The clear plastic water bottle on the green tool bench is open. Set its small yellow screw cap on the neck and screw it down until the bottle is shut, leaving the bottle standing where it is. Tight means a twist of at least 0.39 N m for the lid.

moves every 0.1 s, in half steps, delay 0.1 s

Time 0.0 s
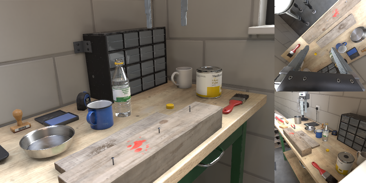C518 R521509411500600500400500498080e586420362

hold
R501504514500496500500
R505512537503490500494
R508526563506478501500
R513538582510466502495
R516552595513456503500
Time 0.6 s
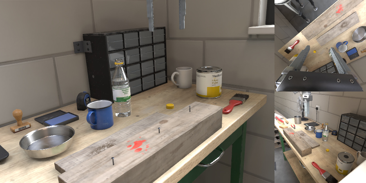C518 R522513420500600502401500487069e584421365

R516562598514452504496
R515572597515446506500
R515576591516444507496
R517582587515442509500
R515586581513442510496
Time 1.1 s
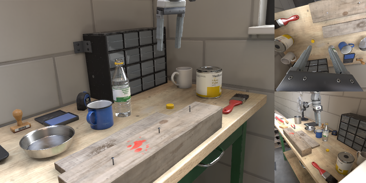C518 R526530444492599513416500445061e582427378

R514594577513442513500
R509596568511444514500
R507600562510448512500
R502604556509450514500
R500600544507458512500
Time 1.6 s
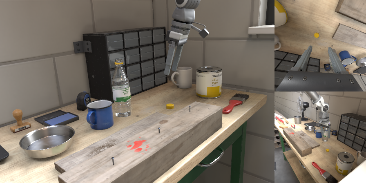C518 R529554462475596514452500412057e587439399

R498592533503468510497
R492578519502480506497
R492562512
R494538505501498502500
R498516501
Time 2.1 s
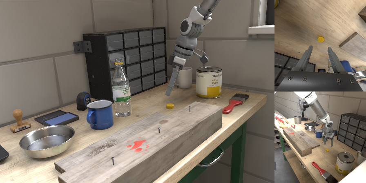C518 R528573468467594510471500404054e592456416

hold
hold
R499520498
R499540498500500500495
R499550498
R499546498502500499500
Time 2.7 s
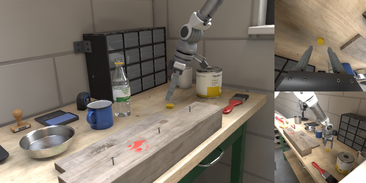C518 R527579468467594510471500404049e591460418

R502534499
R500524500
R501512502
R500508500
hold
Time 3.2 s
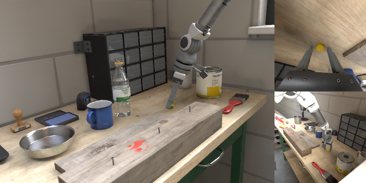C518 R527587468468594510471501404049e589464420

hold
R500500500500500500460
R500500500500500500460
R500500500500500500460
R500500500500500500468
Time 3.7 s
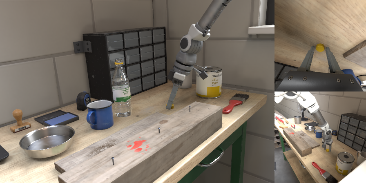C518 R527587468468594510471501404032e589465420

hold
hold
R499480498498498501500
R497460500498494501500
R496432498500492500500
R492412499500488500500
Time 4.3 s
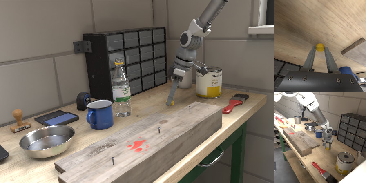C518 R527582468467594509473500404031e590463419

R482396497500484500500
R476392496500480500500
R465392492500476500500
R457392489498474501500
R446400488497472500500
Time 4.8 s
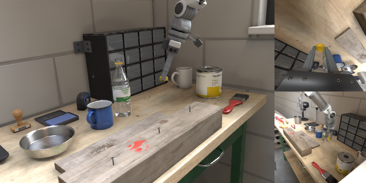C518 R521556467466594504489500401031e593451413

R433406488500468500500
R422418484500466500500
R412430482500464500500
R404446481500464500500
R397460479500462500500
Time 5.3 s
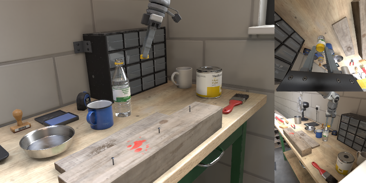C518 R503534463467594494518500402031e586451411

R403478479500466500500
R416492483500470500500
R440502490501478502500
R464506494501486502500
R482504497
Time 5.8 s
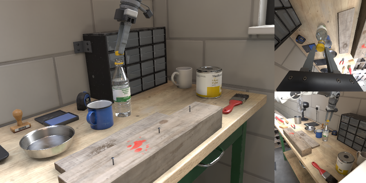C518 R482531459469594485543500410031e567467412

R493502498500498500500
hold
hold
hold
R505504496
R508508494
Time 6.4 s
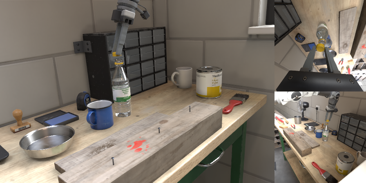C518 R481531458470594485544500410031e564470412

R508512494
R505514496
R502514499
R500514500
R500514500
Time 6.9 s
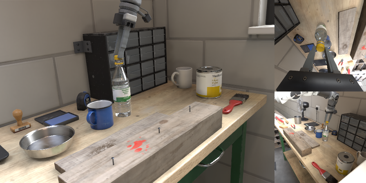C518 R482534457470594485544500410031e567468412

R500516500
hold
hold
hold
R501510502500510500500
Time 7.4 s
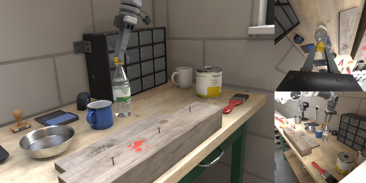C518 R482536457469594485544500410031e567468412

R501512502500522500500
R501514502499538498500
R498514501499550498500
R500514503499556498500
R501514502499556498500
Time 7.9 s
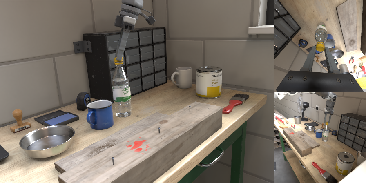C518 R482536457466594494518500402031e569462410

R500514503499556498500
R501514502499556498500
R501514502499556498500
R501514502500556500500
R501514502499556498500
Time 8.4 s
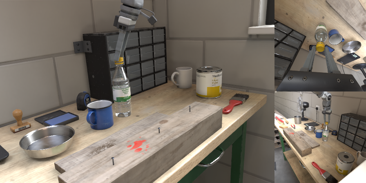C518 R482536458467594510470500405031e569453403

R501514502499556498500
R501514502499556498500
R501514502499556498500
R501514502499556498500
R501514502499556498500
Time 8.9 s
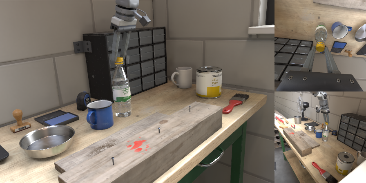C518 R482536458475594523433500426031e562449394

R501514502500556500500
R501514502500556500500
R501514502500556500500
R501514502500556500500
R503514500498556501500
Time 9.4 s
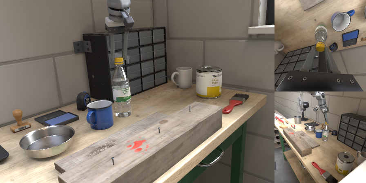C518 R483536458490594533405500470031e553451386

R501514502498556501500
R501514502500556500500
R500514500500556500500
R501510502500548500500
R501506502500538500513
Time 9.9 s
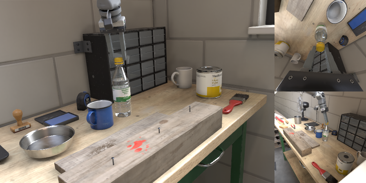C518 R483536458506594534402500517031e544459384

R501504502498522501500
hold
R500498500501502502500
R499498498501498502500
R497498500500482500500
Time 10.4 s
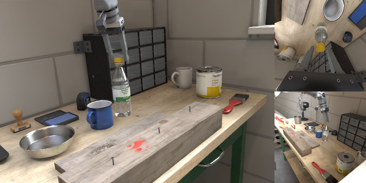C518 R483537459510594532405500530044e542464384

R498496501500464500500
R498496501500442500500
R497496500500428500500
R499498498500420500500
R499500498500418500500
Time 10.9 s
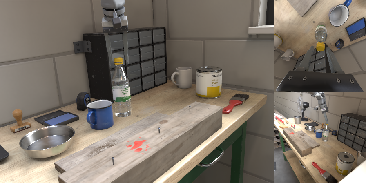C518 R483536459498594534400500493044e548455384

R497500500500418500500
R497498500501418502500
R499500498500418500500
R499498498500416500500
R499500498500416500500
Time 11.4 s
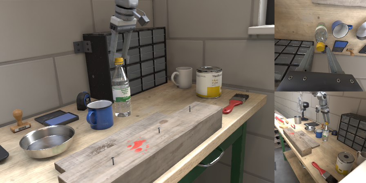C518 R482536458474594523435500424044e561448392

R499500498500418500500
R500500497500418500500
R500500497500418500500
R500500497500418500500
R500500497500418500500
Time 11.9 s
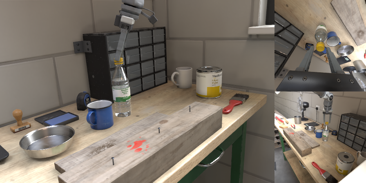C518 R482535458466594500501501400044e570455405

R502500499500426500500
R500500497500434500500
R500500497500450500500
R499502498499464498500
R500502500500480500500
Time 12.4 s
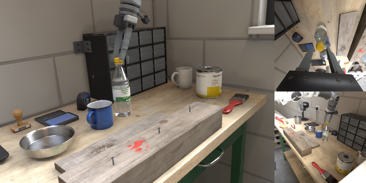C518 R482535457471594482554501416044e566470413

hold
R502498499500500500500
R500498500
hold
hold
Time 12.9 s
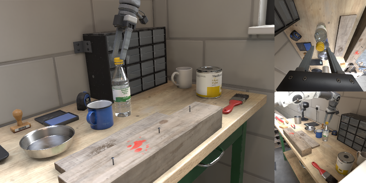C518 R482535457472594480559500419044e564473413

R500500500500500500460
R500500500500500500460
R500500500500500500462
hold
R500504500500506500500
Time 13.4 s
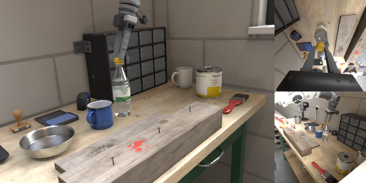C518 R482535457472594480559500419031e564473413

R498510501499516498500
R498514501500530497500
R498514501500544497500
R498514501500552500500
R500514503500554500500
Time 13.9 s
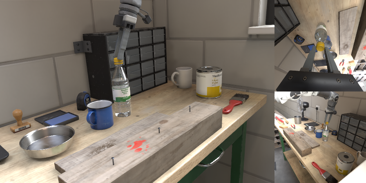C518 R482535457469594487538500408030e566468412

R500516503499554498500
R498514501500556497500
R498516501500556497500
R501516502500556500500
R501516502500556500500
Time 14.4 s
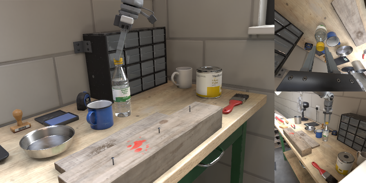C518 R482535458466594503491500400030e569456406

R501516502499554498500
R500516503500556497500
R500516503499556498500
R501516502499556498500
R501516502499554498500
